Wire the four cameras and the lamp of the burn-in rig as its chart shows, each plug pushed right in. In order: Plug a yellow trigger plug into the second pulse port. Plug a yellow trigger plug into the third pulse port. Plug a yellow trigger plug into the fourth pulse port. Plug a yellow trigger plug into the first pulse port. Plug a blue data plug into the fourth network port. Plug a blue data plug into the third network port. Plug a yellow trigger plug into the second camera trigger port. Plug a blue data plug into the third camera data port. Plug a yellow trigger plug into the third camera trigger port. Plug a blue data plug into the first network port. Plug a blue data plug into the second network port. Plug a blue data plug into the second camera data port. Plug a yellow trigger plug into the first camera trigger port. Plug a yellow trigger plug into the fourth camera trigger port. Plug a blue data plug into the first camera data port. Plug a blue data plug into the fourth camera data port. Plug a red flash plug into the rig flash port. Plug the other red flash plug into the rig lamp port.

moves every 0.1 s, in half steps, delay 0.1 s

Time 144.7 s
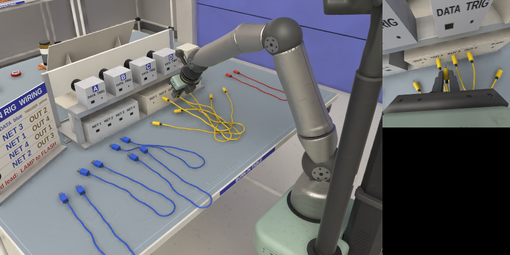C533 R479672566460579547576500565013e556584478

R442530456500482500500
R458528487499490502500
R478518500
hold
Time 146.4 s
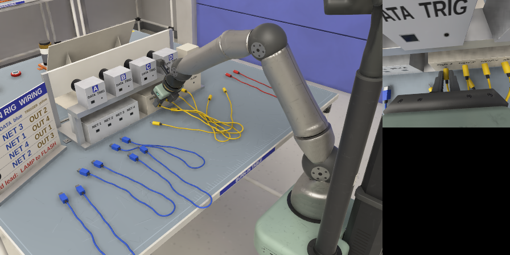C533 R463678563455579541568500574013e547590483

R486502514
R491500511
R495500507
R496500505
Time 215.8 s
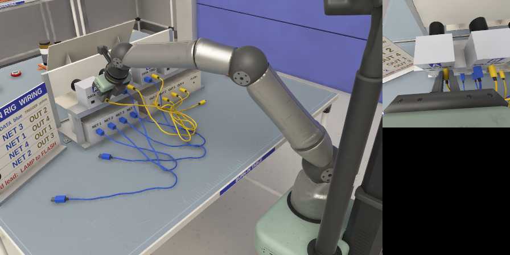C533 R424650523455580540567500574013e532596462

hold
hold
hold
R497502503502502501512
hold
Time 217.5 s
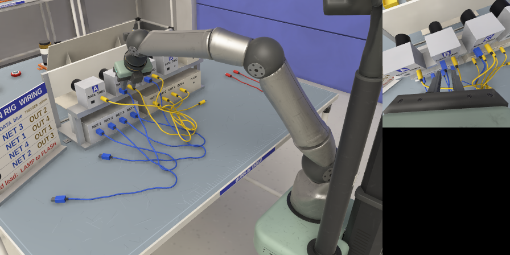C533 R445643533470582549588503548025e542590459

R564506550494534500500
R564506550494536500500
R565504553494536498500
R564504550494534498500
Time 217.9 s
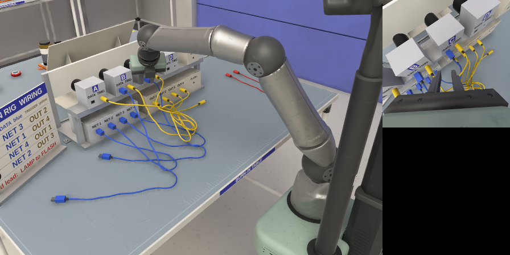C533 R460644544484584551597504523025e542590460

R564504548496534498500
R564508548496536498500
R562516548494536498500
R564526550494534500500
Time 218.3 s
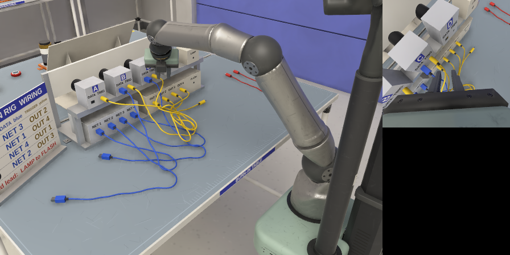C533 R474645555499586551600503496025e540591463

R564536548494534500500
R565544547494534498500
R562550548494534498500
R564554548494534500500
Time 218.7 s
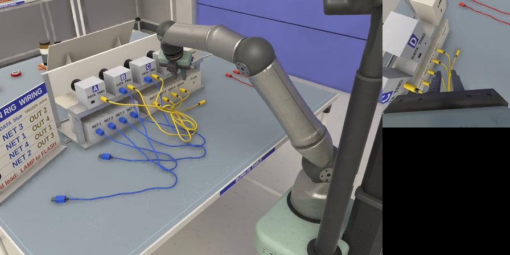C533 R488653566513588545595502470025e537593469

R558564548496528500500
R546576545498520499500
R532574537498510499500e472528525
R519558527
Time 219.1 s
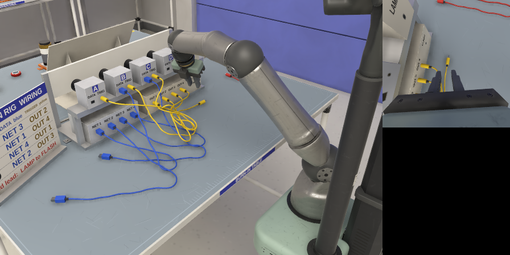C533 R500665575521590539587500451025e532599476

R511534515
R504514506
hold
R500500500
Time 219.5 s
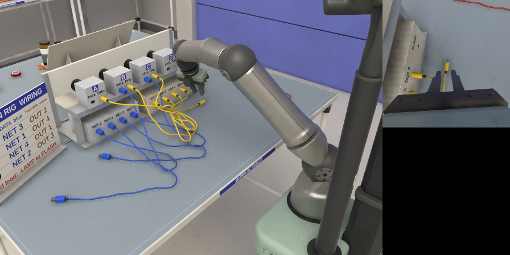C533 R504676580522590537586500449025e529602479

hold
R501508503500502500500
R505524509
R507540514500502500500
R510550517502502501500
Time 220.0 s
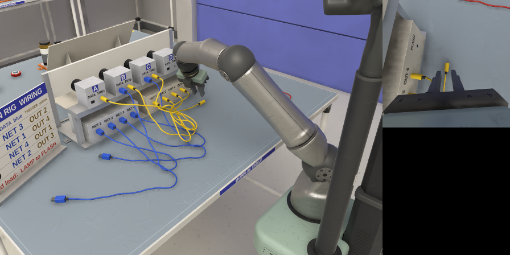C533 R504678581523590537586500448025e528603480

R509550515
R508540512500502500500
R505526509
hold
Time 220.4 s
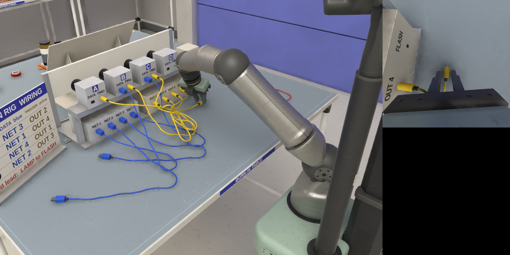C533 R506689584523590537585500447025e525606483

hold
hold
hold
R500500500500500500475
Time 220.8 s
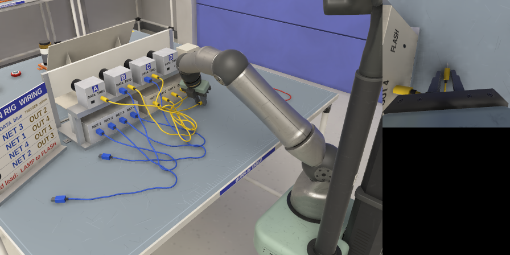C533 R507690585523590537585500447025e525607484

hold
hold
hold
R497488497
R492468488
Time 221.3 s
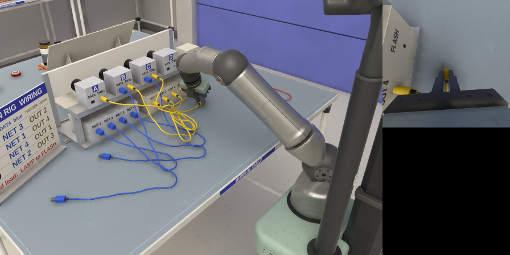C533 R507690585523590537585500447013e525607484

R486442477
R480420466
R477408462500498500500
R476406464500494500500
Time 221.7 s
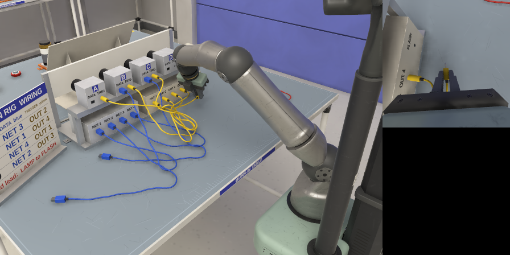C533 R504681581523590537585500447013e528603479

R477424473500486500500
R483452489501474498500
R487474499499466497500
R492482503500462500500
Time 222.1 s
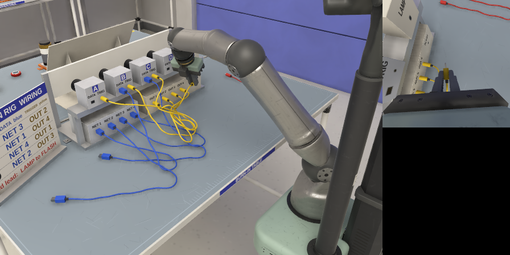C533 R499662575519590540590500457013e534596474

R491486505499462502500
R491486505499464502500
R491488507500464500500
R491488505500462500500
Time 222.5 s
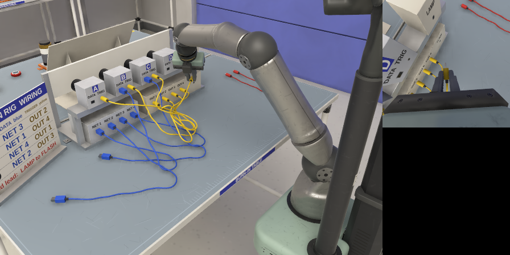C533 R497659575508590543598500481013e541591475

R491490505500464500500
R491490505500464500500
R491490505500462500500
R493490506499464502500
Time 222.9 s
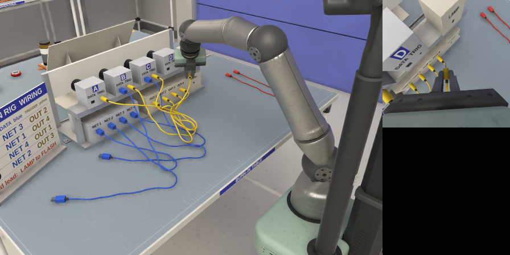C533 R495656577495590544599500513013e548588477

R491490505499464502500
R491490505500464500500
R491488505500464500500
R490488504500462500500
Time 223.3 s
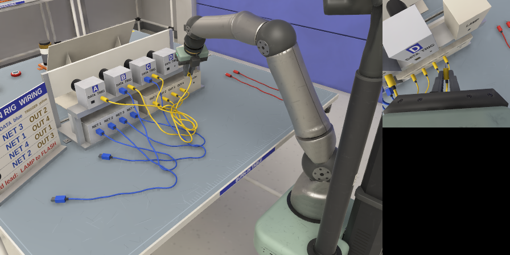C533 R493654578482590540592500540013e553586480

R490490504500462500500
R489490506500464500500
R487492510499468502500
R486494512499476502500
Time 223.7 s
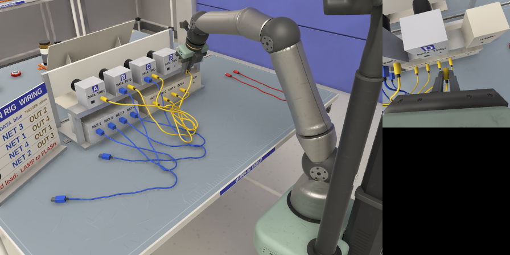C533 R491652579473590535579500562013e556586484

R490496509500486500500
R495496502500494500500
hold
hold
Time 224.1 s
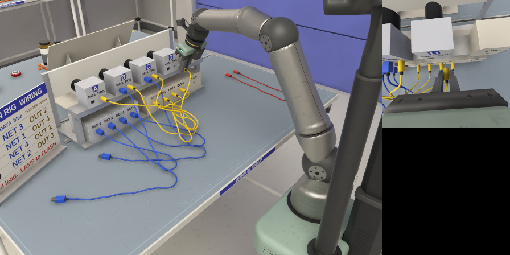C533 R489650581467590530568500573013e556587487

R492500508
R486500514
R486502514
R489500511
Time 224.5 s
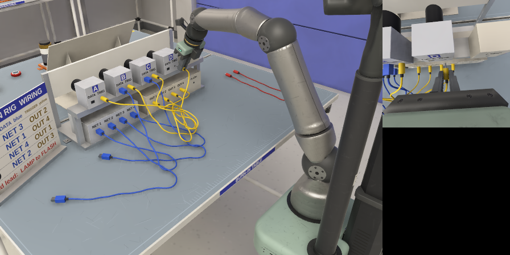C533 R487650582467590530568500573013e554588489

R492500508
R494500504
hold
hold
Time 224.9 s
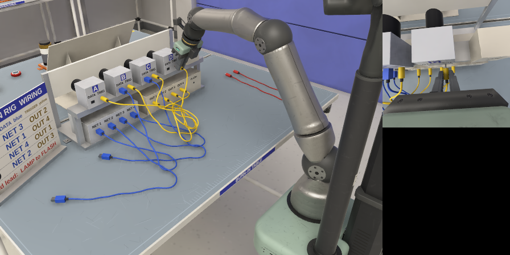C533 R485650584468590530568500573013e553589490

hold
R493500506
R486500512
R483500515
R483500515
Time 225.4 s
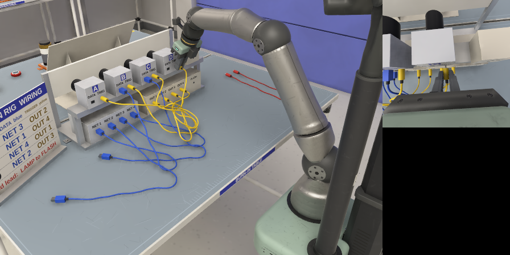C533 R484650585468590529568500573013e552590492

R483500515
hold
R492500508
R497500503
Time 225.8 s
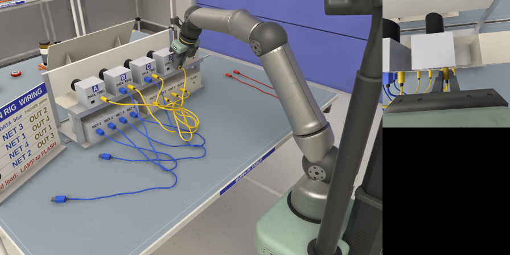C533 R483650586469591529568500573013e550592493

hold
hold
R497500503502500501512
hold
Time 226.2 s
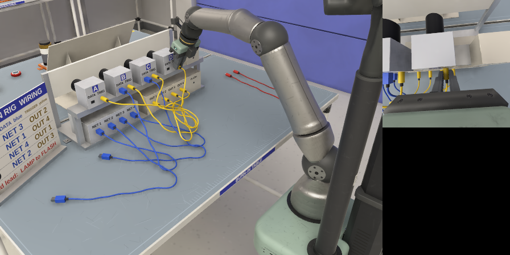C533 R483650586468590529568500573013e551591493

hold
hold
R501498498
R505482493
R510466482
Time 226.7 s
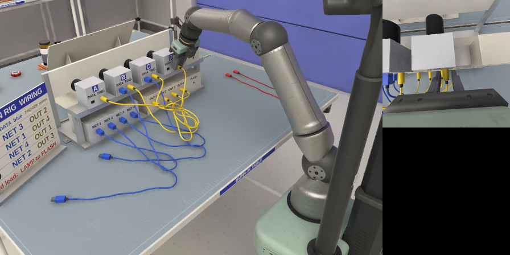C533 R483650586468590530568500573025e551591492

R500460459501496503500
R481468436501492503500e518478456
R462484419503490503500
R450500412503488503500
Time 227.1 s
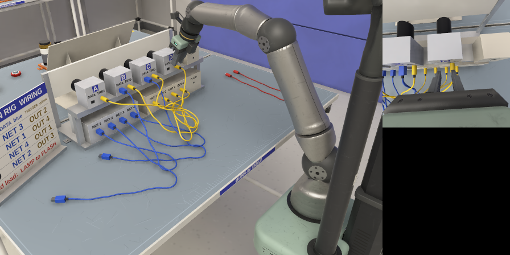C533 R482643577465589530566501575025e555587486

R446506410502486505500
R446508412502486505500
R447508413502488505500
R446508410502488505500
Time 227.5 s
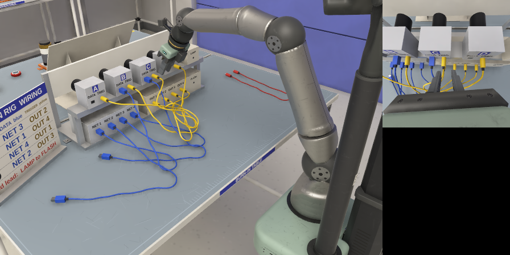C533 R472643560460587528559501581025e558584477

R446508410502486505500
R444508412502486505500
R446510412503488503500
R446512410503488503500
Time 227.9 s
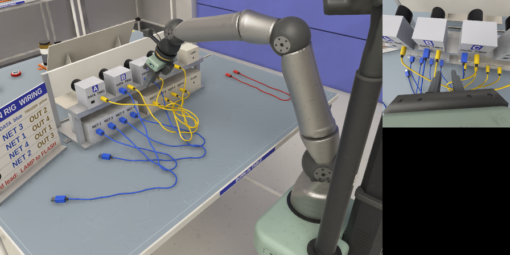C533 R458645538453585525550501587025e559582472

R448516411502486505500
R447522415502486505500
R450536418502488505500
R454550424502490505500
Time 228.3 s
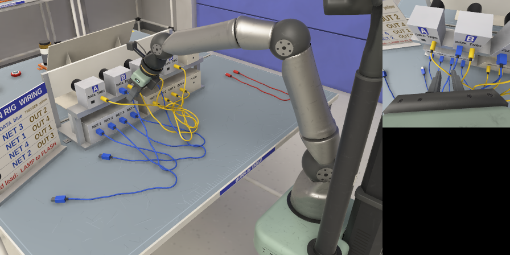C533 R448648521449583523542501591025e557583468

R460562434502490505500
R466574440503490503500e465514481
R467578445503492503500
R468576446501492503500
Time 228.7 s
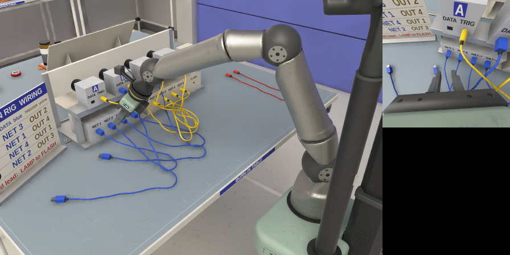C533 R438660505444581520534500594025e551585464

R476562460501494503500
R484542472501496503500
R492522484
hold
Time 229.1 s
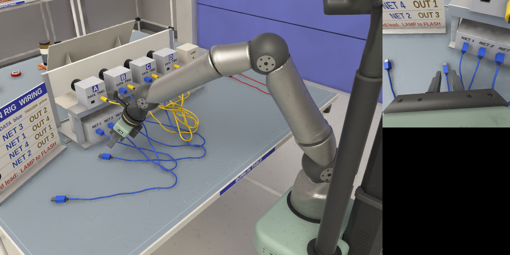C533 R432676494442579518529500596025e544589461

hold
hold
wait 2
R493514506500496500500
R485530509500494500500
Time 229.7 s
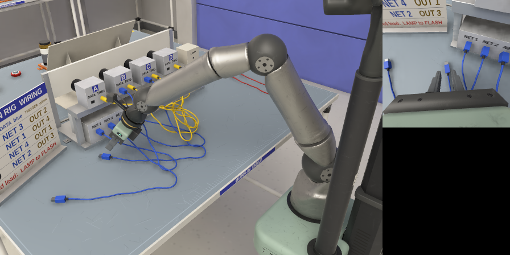C533 R431677494441579518529500596025e543589461

R478544510500492500500
R478548506499492502500
R480542507
R485530505
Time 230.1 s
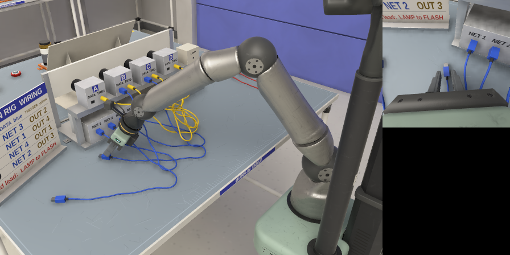C533 R428684495441579515524500597025e537593466

R491516501
hold
hold
R502500501500500500475
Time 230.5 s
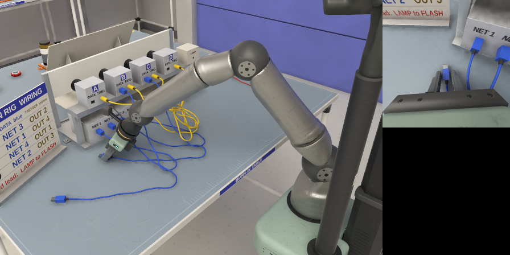C533 R425690496440579514523500597025e534595468

hold
R500500500
hold
R503498499
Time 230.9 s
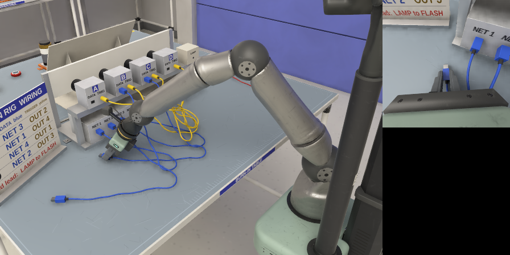C533 R425689496440579514523500597015e534595468

R510482498
R516462498500502500500
R521440502500508500500
R520424508500516500500
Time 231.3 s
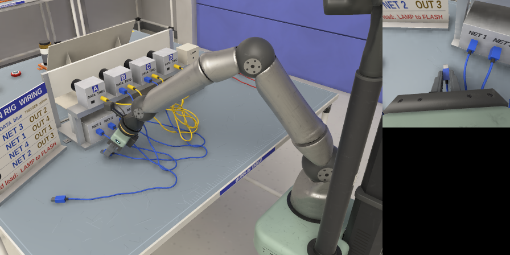C533 R428684496440579515525500597015e537593467

R509422519501524498500
R492428529501532498500
R485432535500534500500
R485430535500534500500
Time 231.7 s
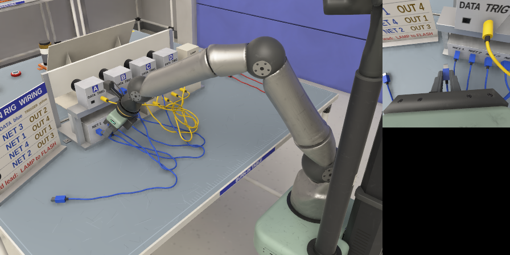C533 R428667501445579527544500590015e542590459

R485432537500534500500
R484436534502532501500
R482452532502524501500
R480472526500516500500
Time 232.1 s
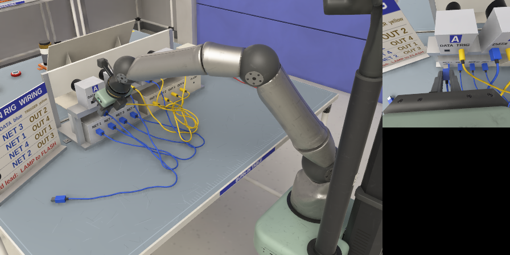C533 R425652509453579539564500577015e538593454

R486488518
hold
hold
hold
R493500506498500499500
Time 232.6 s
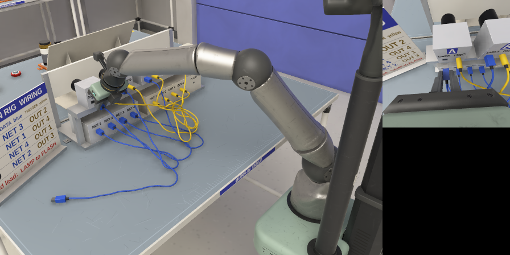C533 R423650512455579541568500574015e534595455

R486502512497500497500
R485502515
R486500514
R486500512
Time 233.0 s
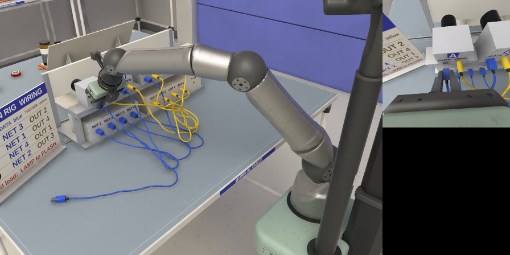C533 R421650514456580541568500573015e531598457

R486502514
R484502517
R482502516
R482504516
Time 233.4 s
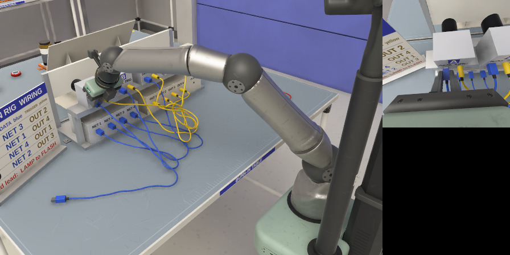C533 R419650515457581540568500574015e528600459

hold
R492502510
R496504505
hold
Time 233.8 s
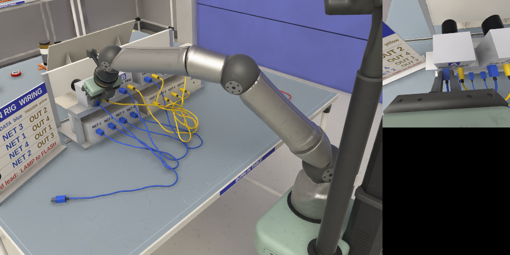C533 R418650516457581540568500573015e527601459

hold
R496502505502500501510
hold
hold
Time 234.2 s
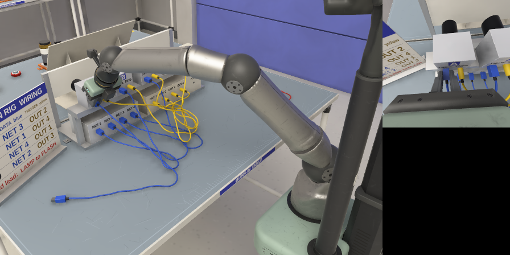C533 R418650516456580540568500574017e528600459

hold
R503498499
R510484491
R517468479500498500500
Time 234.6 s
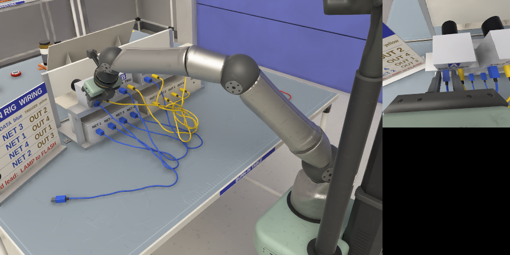C533 R418650517456580541568500574025e527600459

R514470450500488500500
R504488424500478500500
R492514410499472502500
R484538404499466502500
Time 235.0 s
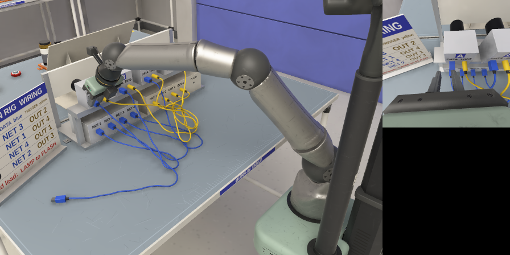C533 R420645506452580537561500579025e534595456

R482550404500464500500
R481552405500466500500
R482554408500466500500e498504488
R483554406500464500500e494506489
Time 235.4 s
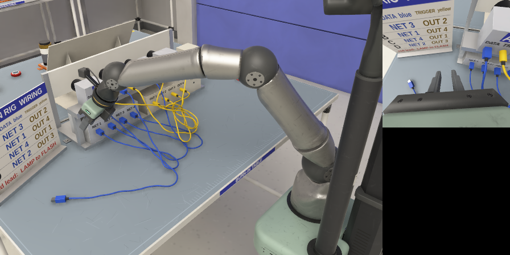C533 R417653488445580525541500591025e536594453

R484554404499464502500e491506496
R482554404499466502500e487508501
R483552406500466500500
R485550411500466500500
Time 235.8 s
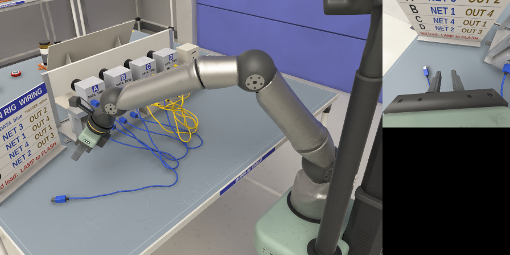C533 R413665467440579509516500599025e534595452

R488540430499474502500
R491528449499482502500
R496516472500490500500
hold
